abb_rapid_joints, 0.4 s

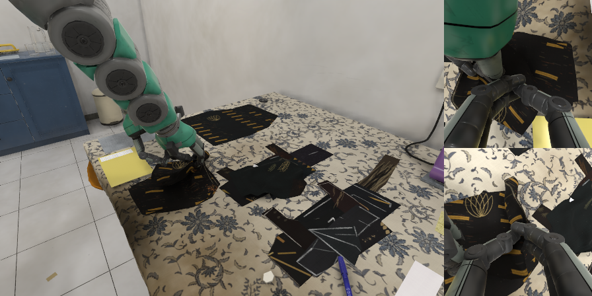R joints -18 12 6 28 17 1 21, 669 -15 818, 43 25 -86, 80 -54 25, 0, tips 0 -5 144, 12 -2 145, -12 5 147. L joints -16 10 18 30 -10 4 3, 593 14 819, 25 -43 -86, -97 -7 -25, 0, tips 0 1 142, 12 2 144, -12 -2 145. Camera 503 -536 1180, 37 77 -52, 90 -44 -1
T_ROB_R: MoveAbsJ [-17.5,11.6,6.4,28.4,17.0,0.9,21.3], vmax, fine, tool0;
T_ROB_R: g_MoveTo 0.0;
T_ROB_R: Set_thumb [0.0,-5.2,144.2];
T_ROB_R: Set_index [11.5,-1.9,144.6];
T_ROB_R: Set_middle [-11.5,4.6,147.4];
T_ROB_L: MoveAbsJ [-15.7,10.2,17.6,29.8,-10.5,4.1,3.3], vmax, fine, tool0;
T_ROB_L: g_MoveTo 0.0;
T_ROB_L: Set_thumb [0.0,1.0,141.8];
T_ROB_L: Set_index [11.5,2.4,144.0];
T_ROB_L: Set_middle [-11.5,-1.8,145.2];

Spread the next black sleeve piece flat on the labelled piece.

T_ROB_R: MoveAbsJ [-15.7,13.2,10.5,25.9,13.3,5.8,16.5], vmax, fine, tool0;
T_ROB_R: Set_thumb [0.0,15.9,131.1];
T_ROB_R: Set_index [11.5,-15.2,136.8];
T_ROB_R: Set_middle [-11.5,-17.0,135.6];
T_ROB_L: MoveAbsJ [-17.2,10.0,10.6,28.9,-2.9,6.7,13.8], vmax, fine, tool0;
T_ROB_L: g_MoveTo 50.6;
T_ROB_L: Set_thumb [0.0,34.9,144.4];
T_ROB_L: Set_index [11.5,-34.2,147.9];
T_ROB_L: Set_middle [-11.5,-34.0,147.4];
